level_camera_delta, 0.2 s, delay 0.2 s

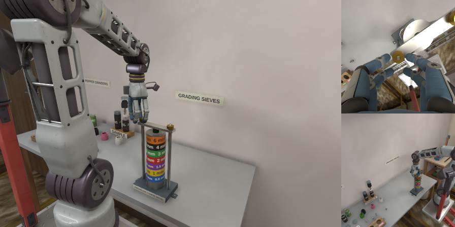R -125 275 744, 0 100 -1, 45 0 -90, 32, tips 19 -24 147, 18 24 147, -18 19 145, -18 -18 145. Base. Camera 599, 1 32 95, 100 -3 0

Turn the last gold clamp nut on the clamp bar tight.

R513500490501389500499t500500500i500499500m500504501r500495501 B500500500
